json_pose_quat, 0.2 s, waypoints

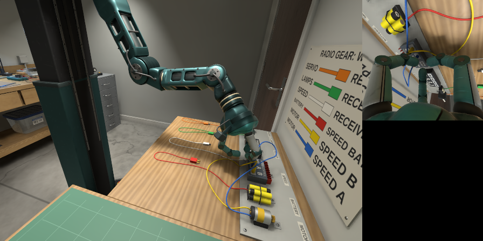R 598 -213 62, 34 -1 -94, -39 91 -16, 19, tips 0 -18 136, 16 9 136, -16 9 137. Base. Camera 458 -636 353, -12 90 -42, 99 15 5
{"arm": {"position": [0.598, -0.213, 0.062], "rotation": [0.169, -0.211, 0.962, -0.044], "gripper": 0.019, "thumb": [0.000, -0.018, 0.136], "index": [0.016, 0.009, 0.136], "middle": [-0.016, 0.009, 0.137]}, "base": [0.000, 0.000, 0.000]}

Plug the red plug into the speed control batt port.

{"arm": {"position": [0.561, -0.209, 0.069], "rotation": [0.221, -0.112, 0.969, 0.018], "gripper": 0.031, "thumb": [0.000, -0.024, 0.137], "index": [0.021, 0.012, 0.136], "middle": [-0.021, 0.012, 0.137]}}
